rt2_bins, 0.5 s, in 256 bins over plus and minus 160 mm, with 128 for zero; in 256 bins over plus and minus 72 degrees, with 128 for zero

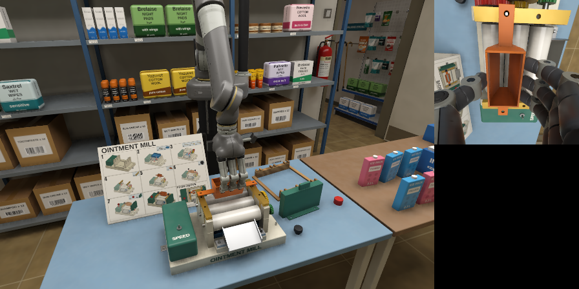R 576 130 210, 3 1 -100, 91 40 3, 48, tips 0 -40 176, 30 31 178, 0 32 178, -30 32 178. Base. Camera 1247 193 664, -89 -13 -43, -13 99 -3

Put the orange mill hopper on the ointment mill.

0 128 128 120 128 128 128 199 128 128 128 128 128 128 128 128 128 128 128 128 128 128 128
